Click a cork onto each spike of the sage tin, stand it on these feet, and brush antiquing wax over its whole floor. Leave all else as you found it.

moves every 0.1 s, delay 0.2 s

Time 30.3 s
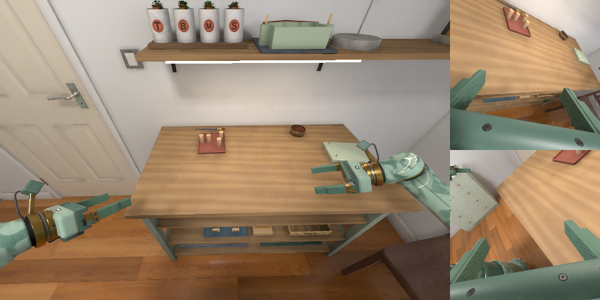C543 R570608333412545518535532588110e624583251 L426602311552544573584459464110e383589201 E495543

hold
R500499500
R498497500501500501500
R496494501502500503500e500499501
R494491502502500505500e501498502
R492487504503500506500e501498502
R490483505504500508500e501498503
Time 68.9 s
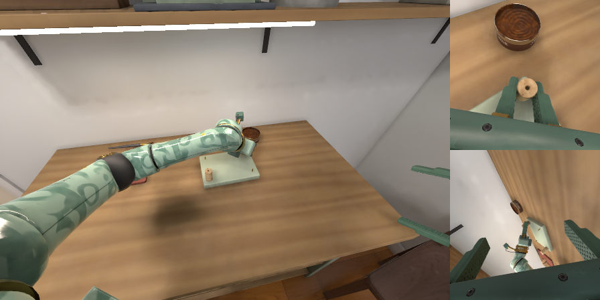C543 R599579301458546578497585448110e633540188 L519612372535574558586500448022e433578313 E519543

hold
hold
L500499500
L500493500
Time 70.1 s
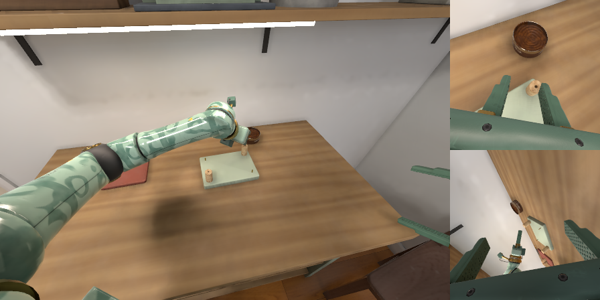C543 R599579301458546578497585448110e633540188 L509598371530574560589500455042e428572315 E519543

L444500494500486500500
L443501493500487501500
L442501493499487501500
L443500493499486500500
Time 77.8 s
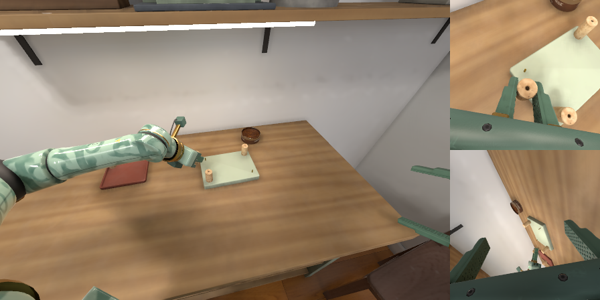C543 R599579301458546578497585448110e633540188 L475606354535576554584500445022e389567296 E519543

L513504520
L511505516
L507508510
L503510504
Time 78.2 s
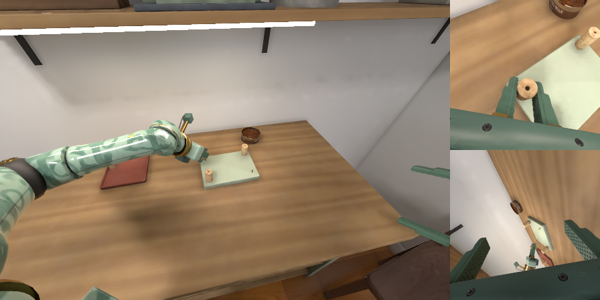C543 R599579301458546578497585448110e633540188 L480608361535576554584500445022e395569300 E519543

L501511501
L500512499
L500512499
L500510499
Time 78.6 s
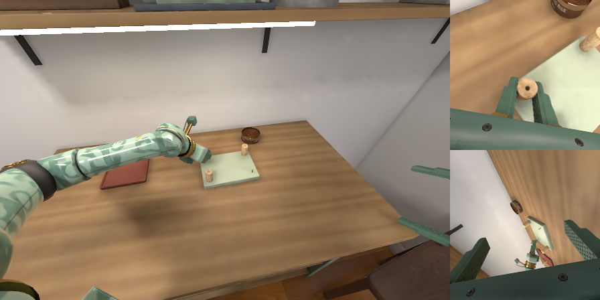C543 R599579301458546578497585448110e633540188 L481612363535576554584500445022e397572301 E519543

L499512499
L499513499
hold
hold
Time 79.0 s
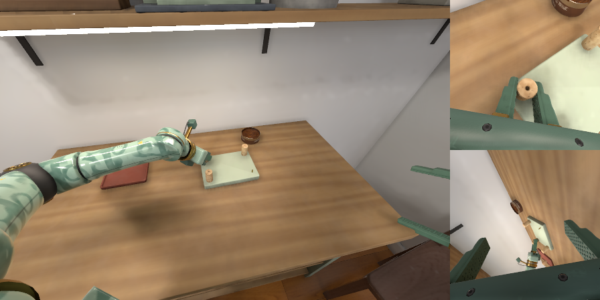C543 R599579301458546578497585448110e633540189 L481614364536575556584500445022e397573301 E519543

hold
L500507499
L500502499
L500497499
L500493499
L500492499
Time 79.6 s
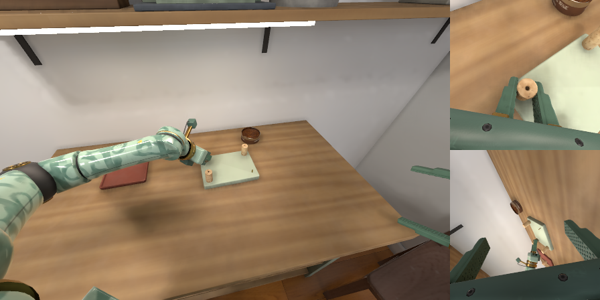C543 R599579301458546578497585448110e633540188 L481614363536576554584500445022e397572300 E519543

hold
hold
hold
L500502500
L500506500500500499520
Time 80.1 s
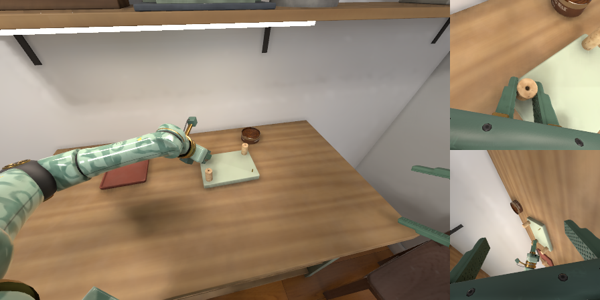C543 R599579301458546578497585448110e633540188 L481612363535576554584501445022e397572301 E519543

hold
L500501499
hold
L499499499
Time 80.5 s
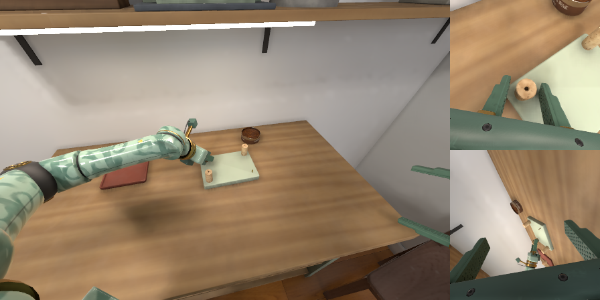C543 R599579301458546578497585448110e633540188 L481614363535576554584500445042e397573300 E519543

L499493500
L500484500
L499473500
L494466499500498500500
L481469499500493500500
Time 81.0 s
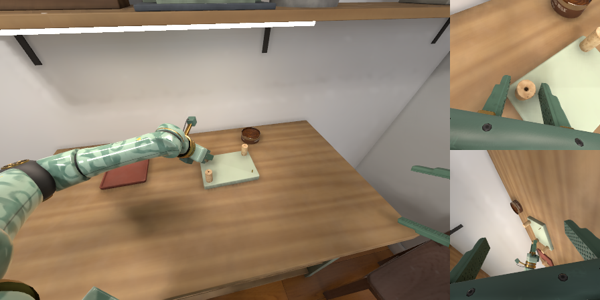C543 R599579301458546578497585448110e633540188 L481609363536576554584500445042e397570301 E519543

L467478498500488500500
L456488497500484500500
L450496496500482500500
L448500496500481500500
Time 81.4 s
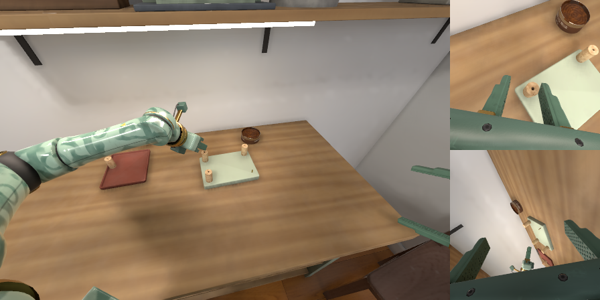C543 R599579301458546578497585448110e633540188 L473598363530576558589500454042e392564300 E519543

L448500496500481500500
L448500496500481501500
L448500495500481501500
L448500495500481500500
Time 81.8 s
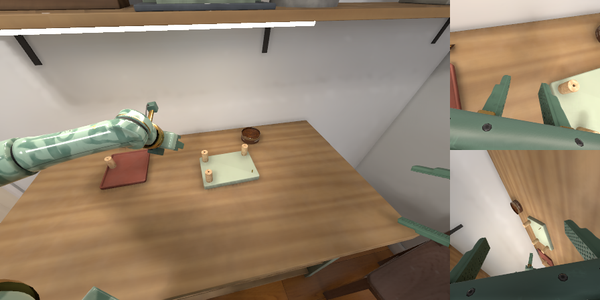C543 R599579301458546578497585448110e633540188 L452597361514576564598499479042e381557291 E519543

L448500494500481500500
L448500494500481501500
L448500494500481501500
L447501494500481501500
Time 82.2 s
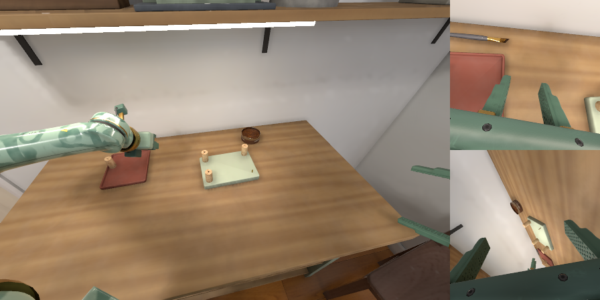C543 R599579301458546578497585448110e633540188 L430598358496576565600499507042e373548282 E519543

L446503494500483501500
L449510494500487500500
L454514494500491500500
L467514495
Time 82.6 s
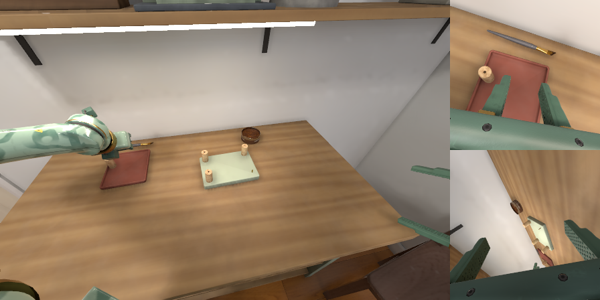C543 R599579301458546578497585448110e633540188 L405599355477575561593500535042e368536272 E519543

L480510497
L491505498
L498502499
hold
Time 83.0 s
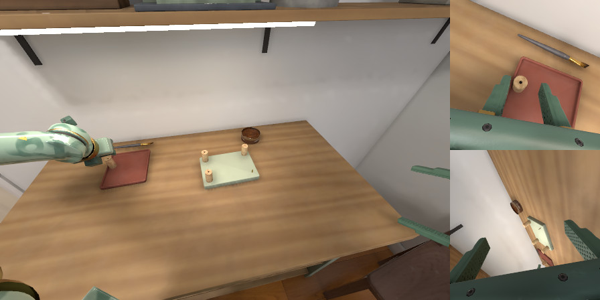C543 R599579301458546578497585448110e633540188 L393604354473575560591500541042e368532269 E519543

L500500500500499500500
hold
hold
hold
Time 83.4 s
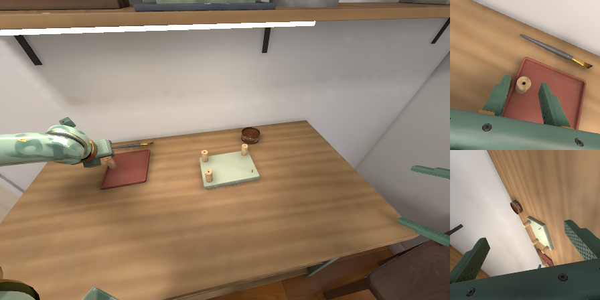C543 R599579301458546578497585448110e633540188 L392605354473575560591500541042e368532269 E519543

hold
hold
L501500500
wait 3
L498507502
L497514505
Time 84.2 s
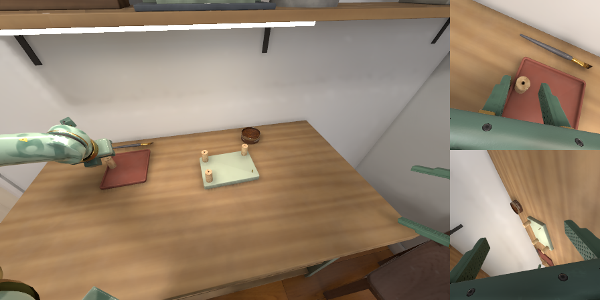C543 R599579301458546578497585448110e633540188 L393605354473575560591500541042e368533269 E519543

L496520507
L497522506
L497520505
L498516504
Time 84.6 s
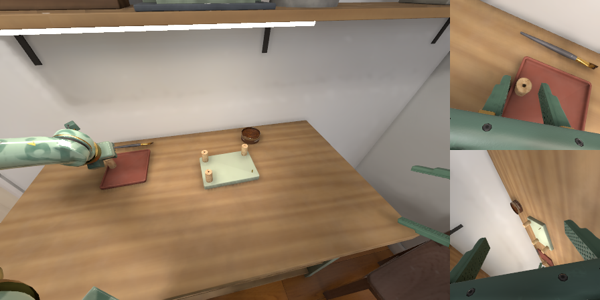C543 R599579301458546578497585448110e633540188 L392610356473576560591500541042e368536271 E519543

L499509502
L500503500
hold
L500499499500501500460
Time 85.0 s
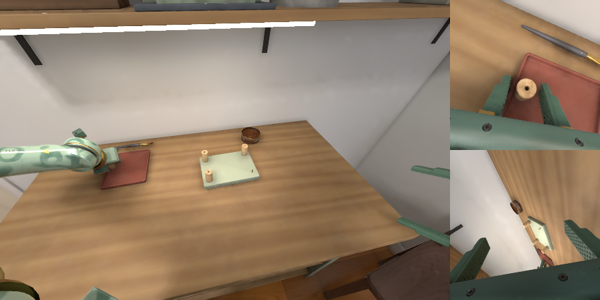C543 R599579301458546578497585448110e633540188 L391617358473575560591500541042e369540274 E519543

L500499500500501500460
L500499500500500500470
hold
hold
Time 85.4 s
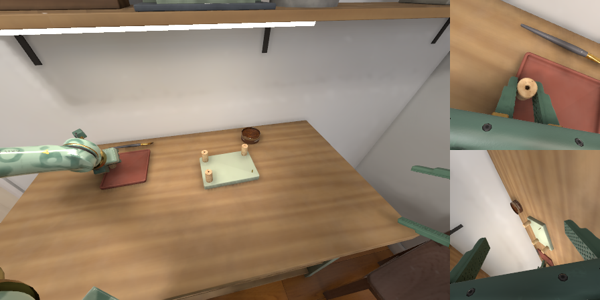C543 R599579301458546578497585448110e633540188 L391617358473576560591500541022e369540273 E519543

hold
L500492500
L500483500
L501470499
L504462499500501500500
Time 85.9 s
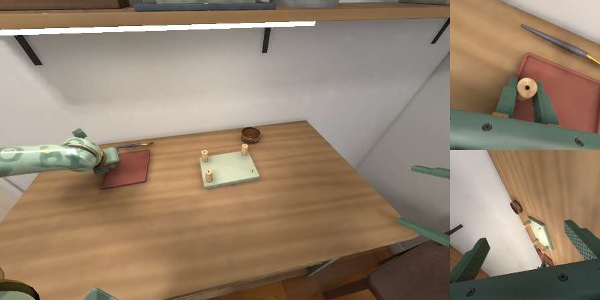C543 R599579301458546578497585448110e633540188 L391615358473575560591500541022e369538273 E519543

L517463498500503500500
L532470496500505500500
L545483494500507500500
L553494492500509500500
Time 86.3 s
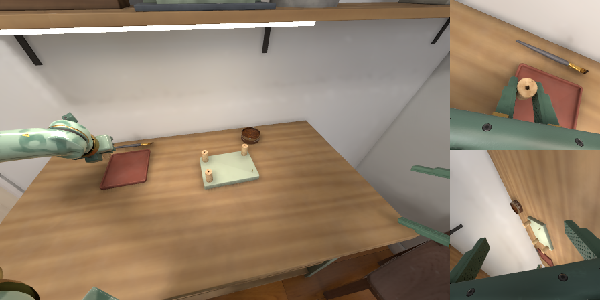C543 R599579301458546578497585448110e633540188 L394602357475575561592500539022e368534270 E519543

L557500492500510500500
L558500492500510500500
L558500491500510500500
L557500491500510500500e519531527
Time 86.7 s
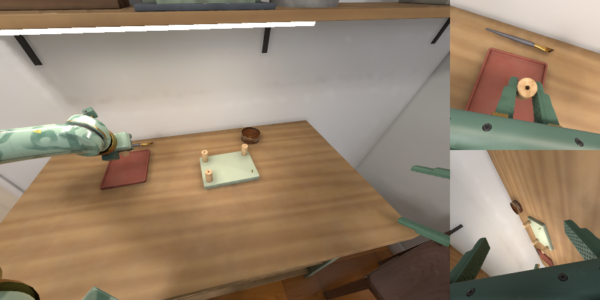C543 R599579301458546578497585448110e633540188 L418597354483575564597500526022e371545278 E519543

L557500491500510500500
L557500491500510500500
L558501491500510499500
L558500491500510499500
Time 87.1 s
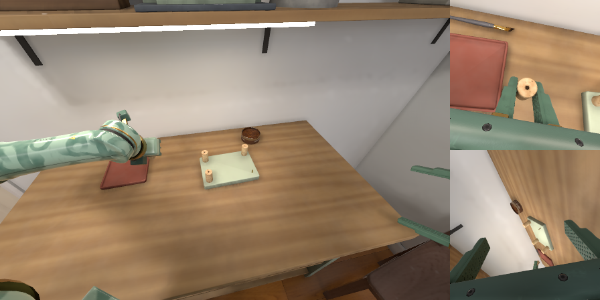C543 R599579301458546578497585448110e633540188 L440598351491575565599501513022e378555287 E519543

L557499491500510500500
L557499490500510500500
L557500490500510500500
L557500490500510499500
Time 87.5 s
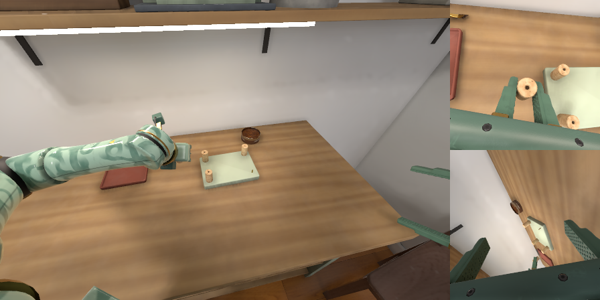C543 R599579301458546578497585448110e633540188 L467598347502575566600501497022e398570302 E519543

L557499490500510499500
L557499490500510500500
L557500490501510500500
L555502490501509499500
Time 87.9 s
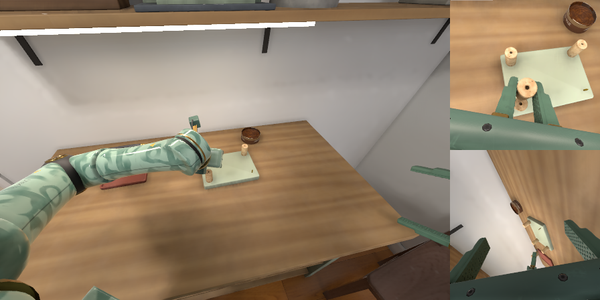C543 R599579301458546578497585448110e633540188 L489598344510576565599500484022e413575308 E519543

L550511490500507499500
L543519492500505499500
L530520494
L516515497
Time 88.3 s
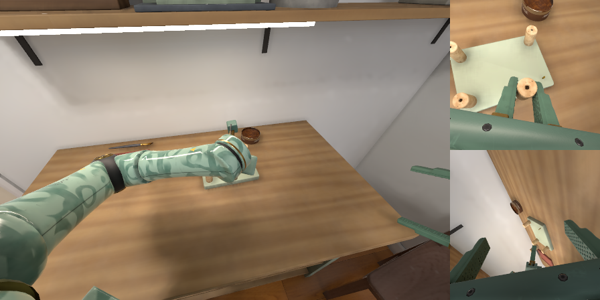C543 R599579301458546578497585448110e633540188 L512600340518575563596501472022e433579312 E519543

L506509498500501500500
hold
hold
L499499500
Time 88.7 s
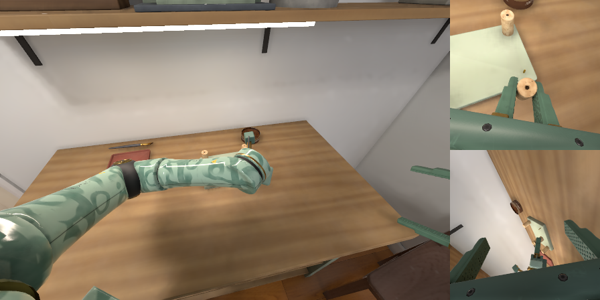C543 R599579301458546578497585448110e633540188 L521607339520575563595500469022e440582311 E519543

hold
hold
hold
L499499500
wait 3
L501501505
L503502512
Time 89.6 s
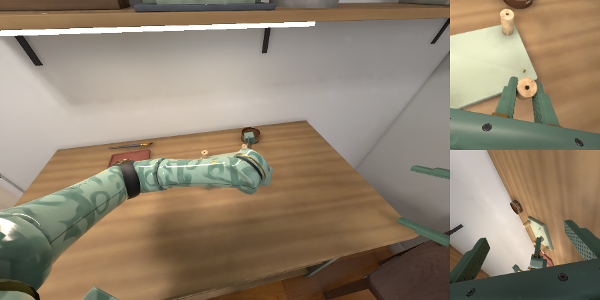C543 R599579301458546578497585448110e633540188 L521607339520575563595500469022e440582311 E519543

L506503519
L507503522500500499500
L506505518
L503508512
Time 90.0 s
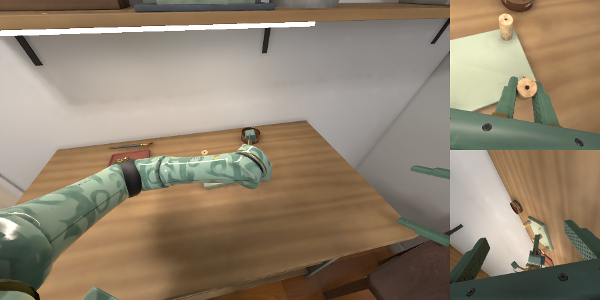C543 R599579301458546578497585448110e633540188 L522608344520576562595501469022e441581312 E519543

L501510505
L500511501
L500512500
L500512499
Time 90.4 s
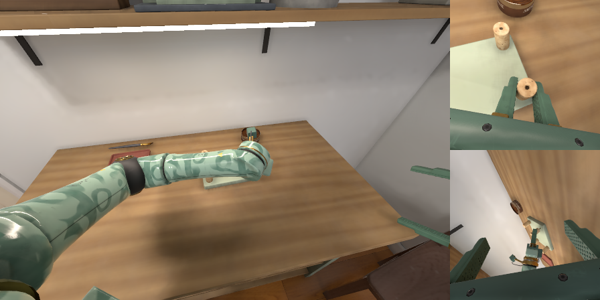C543 R599579301458546578497585448110e633540188 L524611349520575563595500469022e441580312 E519543

L500511499
L499514499
hold
L500514499
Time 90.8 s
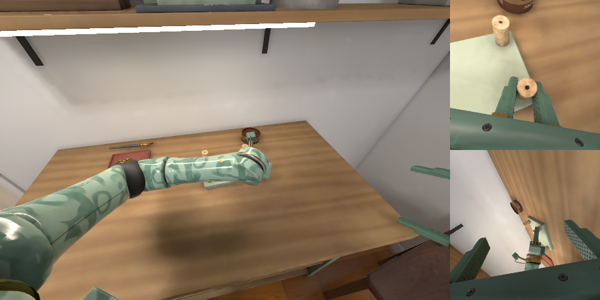C543 R599579301458546578497585448110e633540189 L524614350521574564595500469022e441581312 E519543

hold
hold
L500509499
L500503499
L500498499
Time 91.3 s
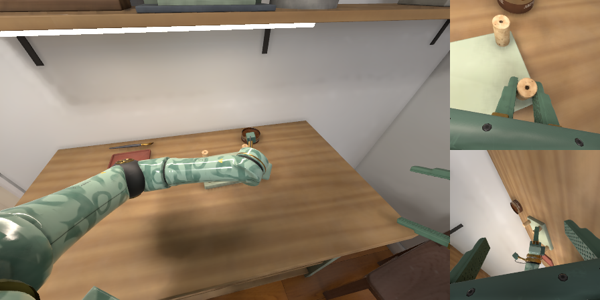C543 R599579301458546578497585448110e633540189 L524614350521574564595500470022e441582312 E519543

L500493499
L500492500
hold
hold
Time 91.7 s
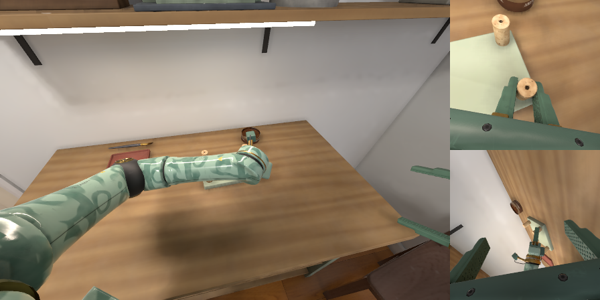C543 R599579301458546578497585448110e633540188 L524613349521575562595499469022e441581311 E519543

hold
L500491499
L500481499500499499500
L502466500498499494500
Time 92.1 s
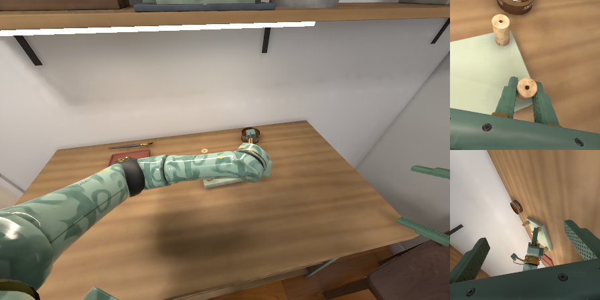C543 R599579301458546578497585448110e633540188 L524612349521575562595499469022e441580312 E519543

L504453500497499488500
L506445500496498483500
L508446499494498480500
L509455499494498478500
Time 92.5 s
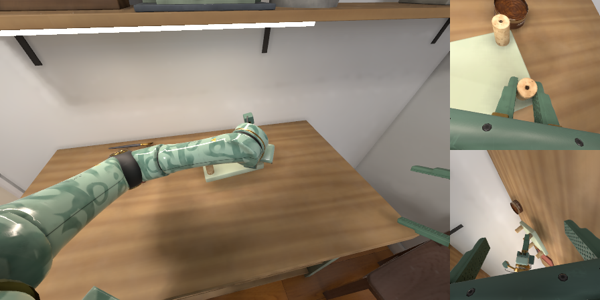C543 R599579301458546578497585448110e633540188 L525596349530574560595486471022e440577314 E519543

L509465499494498477500
L508473500494498477500e491510495
R499500500500500500460 L508475500495498477500
R494501503500500500460 L509474499495497477500
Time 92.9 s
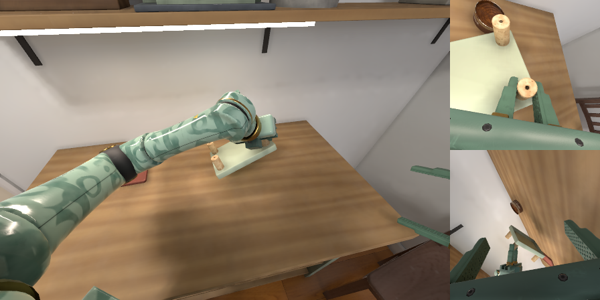C543 R599579301458546578497585448110e633540188 L529578349552566555585453477022e437574315 E519543

R487503506500501500460 L510472498495497476500
R476507511500502500465 L510472498495498476500
R466509517500502500500 L509473499496498477500
R461509521500502500500 L509475499496497478500
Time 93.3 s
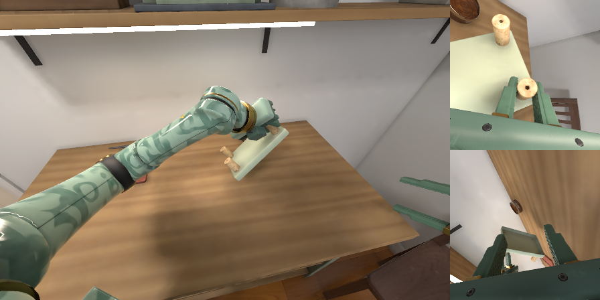C543 R595580303458546578496585448041e633542190 L533567349570548552564424485022e434579312 E519543

R459510521500503499500 L510477498496497477500
R458509520500504499500 L511478498496498476500
R458506520501504500500 L511479498496498476500e515523482
R458503519501503500500 L510481498496498478500e518523481
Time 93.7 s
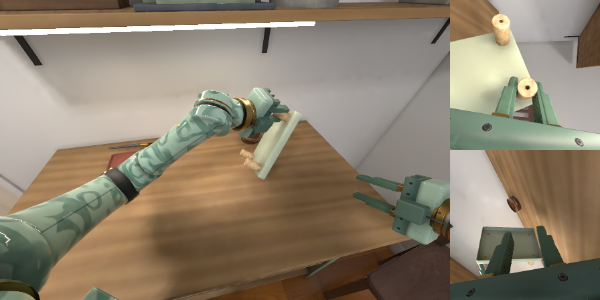C543 R575586312461547579495585448035e632560206 L538556348582522552531405492022e437587307 E519543

R460502515500503500500 L509484497497498481500
R469500510 L506490498498498486500
R480499506500501500500 L504496498499499491500
R490499503
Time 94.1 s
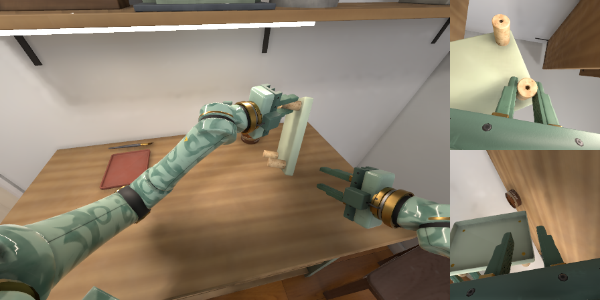C543 R559587319464546581493585448035e625574221 L542549348584502554504400498022e444595300 E519543

L500499499500500498500
hold
hold
hold
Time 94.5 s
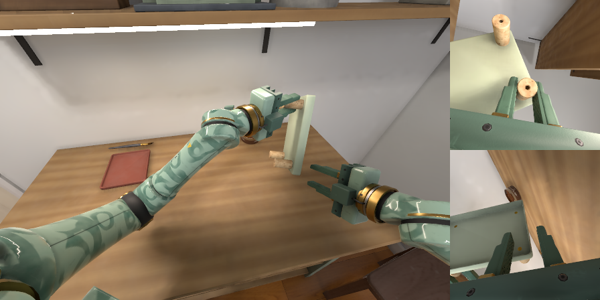C543 R557587320464546581493585448035e624576223 L542549348584498554499400498022e444597298 E519543

hold
L500499499
L501499498
hold
L500499499
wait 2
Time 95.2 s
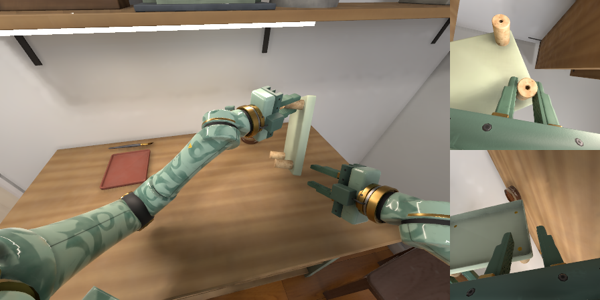C543 R557587320464546581493585448035e624576223 L543549347584498554500400498022e445597298 E519543

R497502503
R494505507501501500500
R491508511502501501500
R489509513
R488506511
R488504508
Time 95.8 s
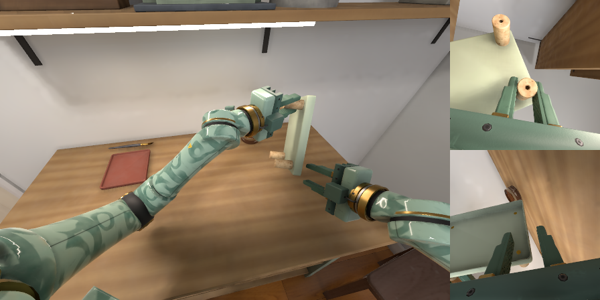C543 R554590324465545582492586449035e620581227 L543549347584499554500400498022e445597298 E519543

R488502506
R490501504
R494500502
hold
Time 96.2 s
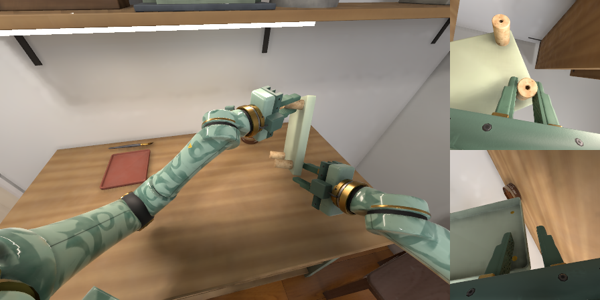C543 R550591327465545582492586449035e617583231 L543549347584498554500400498022e445597298 E519543

hold
R500499499500500500465
hold
hold
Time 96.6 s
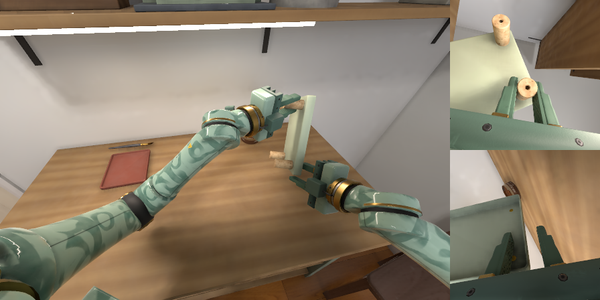C543 R548592328465545582492586449034e616584232 L543549347584498554500400498022e445597298 E519543

hold
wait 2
L500499499500500500520
hold
hold
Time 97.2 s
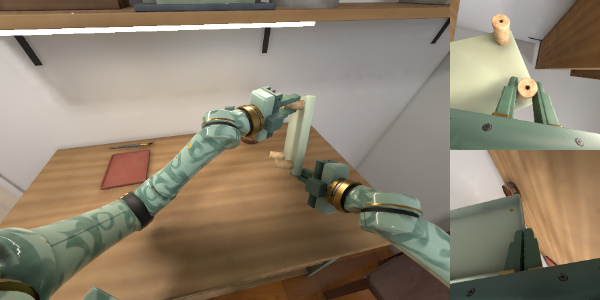C543 R548592328465545582492586449002e616584232 L543549347584499554500400498022e445597298 E519543

hold
L493499501
L482497503
L465495506
